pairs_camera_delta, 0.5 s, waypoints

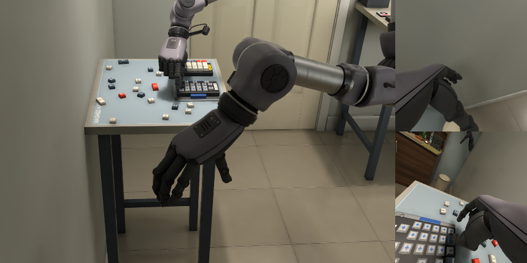R -61 -154 1526, 0 92 40, -26 39 -88, 16, tips 16 26 124, 22 69 125, 5 43 74, -11 40 66, -27 37 59. L -6 85 809, -4 86 51, 94 -15 32, 96, tips 15 12 123, 26 -105 124, 5 -106 125, -16 -106 122, -40 -102 103. Base. Camera 700, 4 -86 -51

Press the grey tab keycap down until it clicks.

R: position x=-22 y=-8 z=-14 rotation rx=+6.2 ry=+1.7 rz=+7.9 grip=+5 thumb thumb_x=-1 thumb_y=-4 thumb_z=+1 index index_x=+0 index_y=+0 index_z=+0 middle middle_x=+0 middle_y=+0 middle_z=+0 ring ring_x=+0 ring_y=+0 ring_z=+0 little little_x=+0 little_y=+0 little_z=+0 | L: position x=+1 y=+0 z=-2 rotation rx=-0.1 ry=+0.0 rz=+0.0 | base forward=+0 left=+0 turn_left=+0.0
